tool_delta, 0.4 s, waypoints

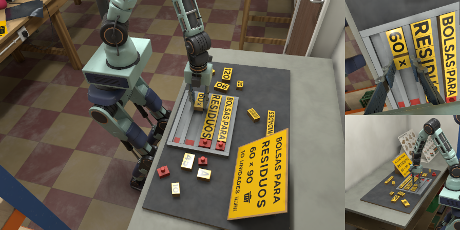R 43 800 764, 0 100 0, 96 0 -27, 37. Base. Camera 869, -6 75 66, 100 8 0

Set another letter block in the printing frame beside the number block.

R503500510500500500491 B500500500
